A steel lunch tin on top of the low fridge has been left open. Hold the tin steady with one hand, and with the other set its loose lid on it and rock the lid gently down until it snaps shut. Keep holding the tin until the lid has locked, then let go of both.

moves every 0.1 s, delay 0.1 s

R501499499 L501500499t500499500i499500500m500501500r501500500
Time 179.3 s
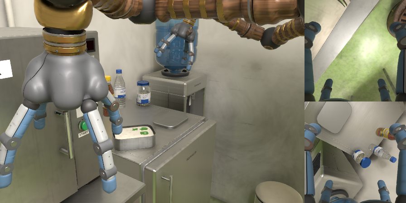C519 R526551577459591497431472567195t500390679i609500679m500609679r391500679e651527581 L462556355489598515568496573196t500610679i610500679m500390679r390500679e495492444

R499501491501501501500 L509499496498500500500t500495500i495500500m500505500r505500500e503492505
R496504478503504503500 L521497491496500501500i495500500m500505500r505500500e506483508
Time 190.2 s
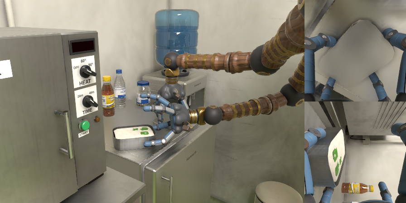C519 R494601496401503489490429570191t500402678i613500674m500613674r407502678e662586534 L524620549500600500441500419169t500593679i570499679m500405679r431499679e601537478

hold
hold
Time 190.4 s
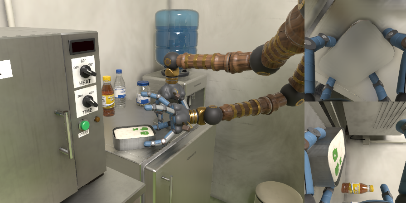C519 R494601496401503489490429570195t500402678i621500670m500621670r407502678e662586534 L524620549500600500441500419169t500593679i570499679m500405679r431499679e601537478

hold
hold
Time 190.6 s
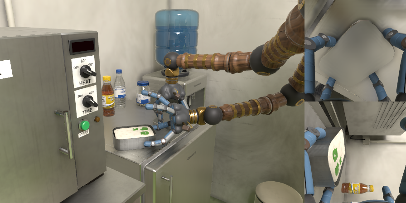C519 R494601496401503489490429570195t500402678i626500668m500626668r407502678e662586534 L524620549500600500441500419169t500593679i570499679m500405679r431499679e601537478

L500486498
L499472498
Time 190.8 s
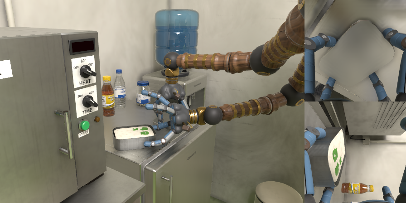C519 R494601496401503489490429570195t500402678i627500668m500627668r407502678e662586534 L524619548500600500441500419169t500593679i570499679m500405679r431499679e601537478

L493462498e498482508
L484459496499500500500e489480510
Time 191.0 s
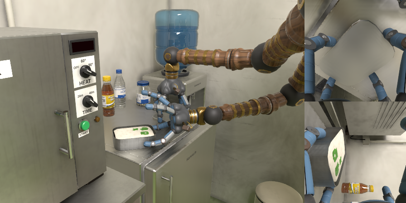C519 R494601496401503489490429570195t500402678i627500668m500627668r407502678e662585534 L523612548500600500441500419169t500593679i570499679m500405679r431499679e602535479

L469467493e476483510
L457480491e465488509
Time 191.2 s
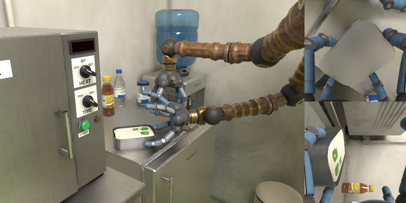C519 R494601495401503489490429570195t500402678i627500668m500627668r407502678e662586534 L519603548500600500441500419169t500593679i570499679m500405679r431499679e601531481

L452490490e458492507
L451494491e457493504
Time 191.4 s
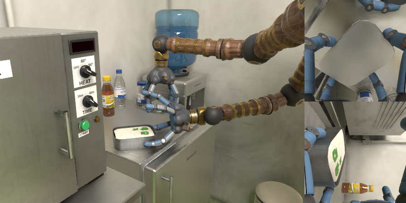C519 R494601495401503489490429570195t500402678i627500668m500627668r407502678e662586534 L508600546500600499441500419169t500593679i570499679m500405679r431499679e594528483

L452496491e457494501
L452498490e454493500
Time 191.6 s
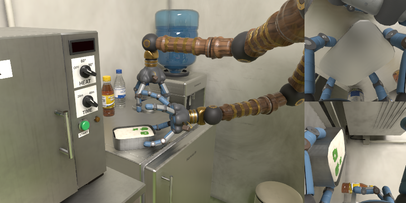C519 R493601495401504489490429570195t500402678i627500668m500627668r407502678e662585534 L497599544500600499441500419169t500593679i570499679m500405679r431499679e585526484

L452499490
L451500490
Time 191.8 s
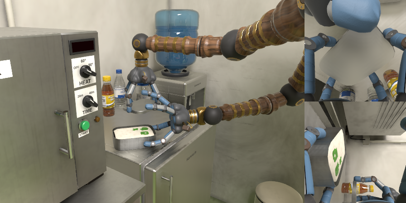C519 R494601495401503489490429570195t500402678i627500668m500627668r407502678e662585534 L486599542500600499441499419169t500593679i570499679m500405679r431499679e575525484

L451501488501502501500
L452501486501505501500
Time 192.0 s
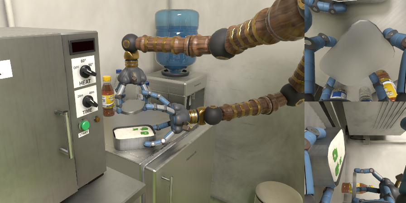C519 R494601495401503489490429570195t500402678i627500668m500627668r407502678e662586534 L475600540500600499441499420169t500593679i570499679m500405679r431499679e565523483

L454501483502511500500
L457500478502516500500e458495487
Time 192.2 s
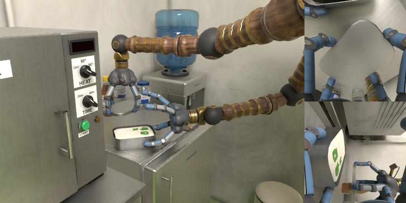C519 R494601495401504489490429570195t500402678i627500668m500627668r407502678e662585534 L464600537500600499436499423169t500593679i570499679m500405679r431499679e554523480

L465501468502518500500e475500490
L477501461502518500500i462500491m500543500r538501491e492508494
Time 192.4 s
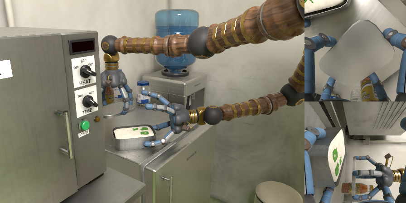C519 R493601495401504489490429570195t500402678i627500668m500627668r407502678e662585534 L455601532501600500426501433169t500593679i570499679m500405679r431499679e546522478

L498500460502516500500e514516500
L516498461502515500500e531519504
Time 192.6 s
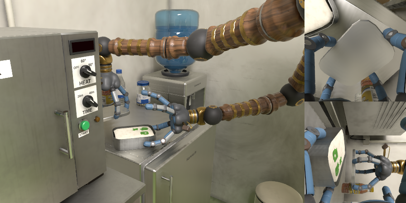C519 R493601495401504489490429570195t500402678i627500668m500627668r407502678e662585534 L451601523501600502418502443169t500593679i570498679m500405679r431498679e544523477

L527499463502516501500e538520505
L534500463502517500500e539521502
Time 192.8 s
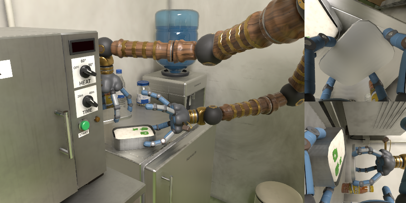C519 R494601495401503489490429570195t500402678i627500668m500627668r407502678e662586534 L456601515501600504411503454169t500593679i570498679m500405679r431498679e552528478

L537500464501517500500e538522499
L537500464501515500500e536522497
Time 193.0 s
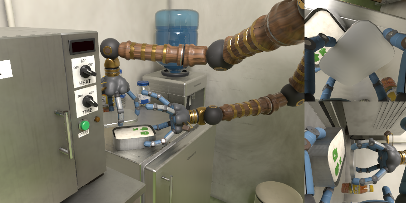C519 R494601495401503489490429570195t500402678i627500668m500627668r407502678e663586533 L463601507501600506406503466169t500593679i570498679m500405679r431498679e562533479

L534502468500510499500e530518496
L530503473e525514496
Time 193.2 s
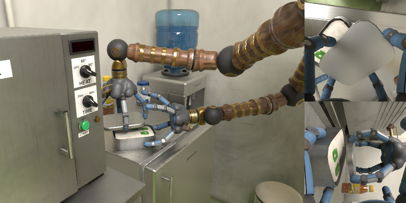C519 R494601495401503489490429570195t500402678i627500668m500627668r407502678e662586533 L471601499501600507403503476169t500593679i570498679m500405679r431498679e572538478

L524504480e519510496
L518506487
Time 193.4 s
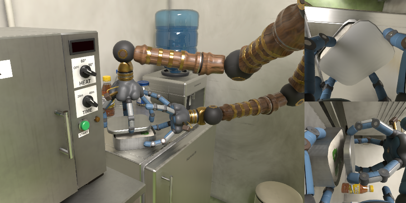C519 R494601495401503489490429570195t500402678i627500668m500627668r407502678e662586534 L477602494502600507403503478169t500593679i570498679m500405679r431498679e578541477

L511505493
L505502497500500499500
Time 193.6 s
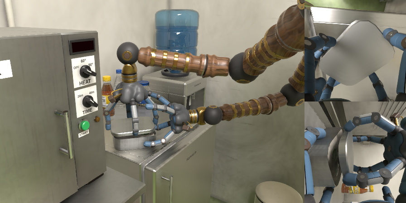C519 R494601495401503489490429570195t500402678i627500668m500627668r407502678e662585534 L481603492502600507403503478169t500593679i570498679m500405679r431498679e582543476

hold
hold
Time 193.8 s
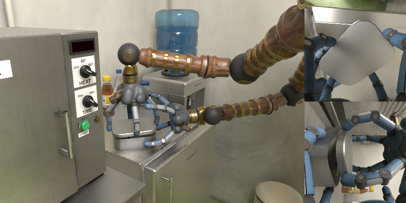C519 R494601496401503489490429570195t500402678i627500668m500627668r407502678e662586534 L481604492502600507403504478169t500593679i570498679m500405679r431498679e583544476

hold
hold
L500502499
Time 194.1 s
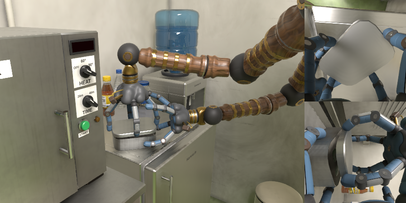C519 R494601496401503489490429570195t500402678i627500668m500627668r407502678e662585534 L481604492503600507403504478169t500593679i570498679m500405679r431498679e583544476

L500506498500499499500
L500507498
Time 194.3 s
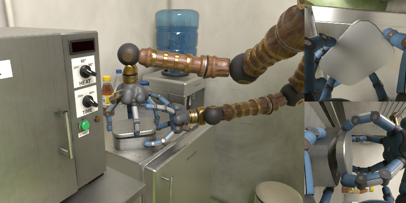C519 R494601495401503489490429570195t500402678i627500668m500627668r407502678e662586534 L481604492503600507403504478169t500593679i570498679m500405679r431498679e583544476

L500505499
L502503501
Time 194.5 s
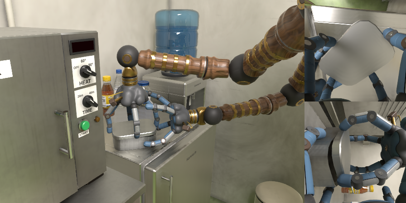C519 R494601495401503489490429570195t500402678i627500668m500627668r407502678e662586534 L481606492504600507403505477169t500593679i570498679m500405679r431498679e582545475

L504501503t500468500m500542500r538500491
L503501503499500501500
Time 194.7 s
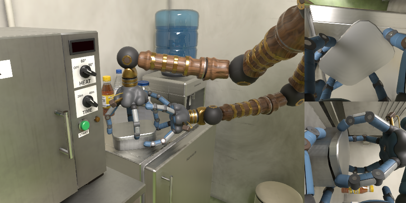C519 R494601495401503489490429570195t500402678i627500668m500627668r407502678e662585534 L481607492504600507403505477169t500593679i570498679m500405679r431498679e582545475

L501502501497500502500
L501503500496500502500
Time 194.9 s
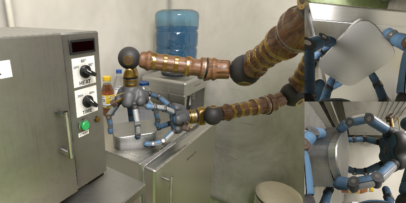C519 R494601496401504489490429570195t500402678i627500668m500627668r407502678e662585534 L482607493503600506403504477169t500593679i570498679m500405679r431498679e583545475

L500503500496500502500
L500503498
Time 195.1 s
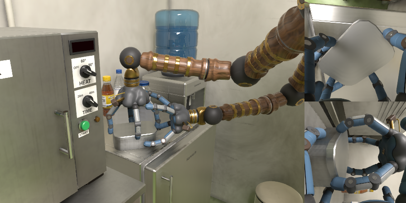C519 R494601496401504489490429570195t500402678i627500668m500627668r407502678e662585534 L482608493501600502403502477169t500593679i570498679m500404679r431498679e584546475

L500503497e497498501
L500501498500500500500
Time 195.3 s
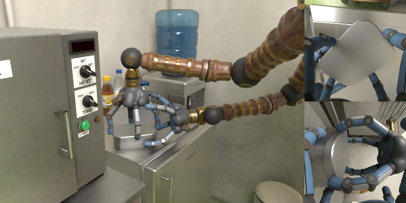C519 R494601496401504489490429570195t500402679i627500668m500627668r407502678e662585534 L482609493500600500403500477169t500593679i570498679m500404679r431498679e584547474

L500500498
hold
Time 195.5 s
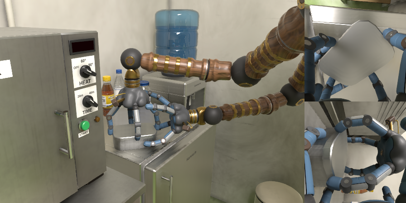C519 R494601495401504489490429570195t500402679i627500668m500627668r407502678e662585534 L482609493501600500403501477169t500593679i570498679m500404679r431498679e584546474

hold
L501502499500500501500
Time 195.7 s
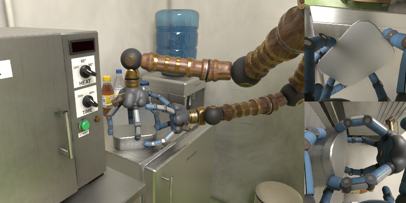C519 R494601495401503489490429570195t500402679i627500668m500627668r407502678e662585534 L482609493501600500403501477169t500593679i570498679m500404679r431498679e584546474

L501504499500500503500
L501505499499500503500
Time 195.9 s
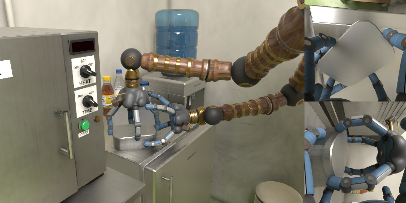C519 R494601495401503489490429570195t500402679i627500668m500627668r407502678e662586533 L482609493500600500403500477169t500593679i570498679m500404679r431498679e584547474

L501506499
L501507499500500500500
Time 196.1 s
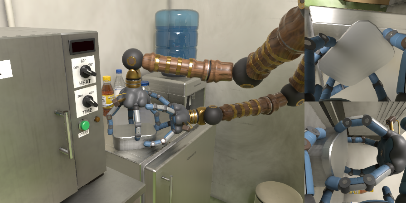C519 R494601495401503489490429570195t500402679i627500668m500627668r407502678e662586533 L482609493498600500403498477169t500593679i570498679m500404679r431498679e585547474

L500507499501500498500
L499508498501500496500t500468500i462502491m500543500r537502491
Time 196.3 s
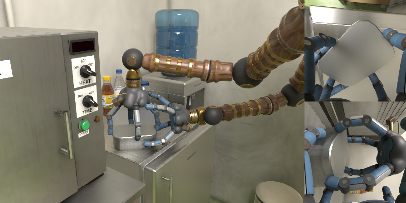C519 R494601495401503489490429570195t500402679i627500668m500627668r407502678e662586533 L482609493499600500403499477169t500593678i570498679m500404679r431498678e585547474

L499509498501500496500
L500510498500500499500
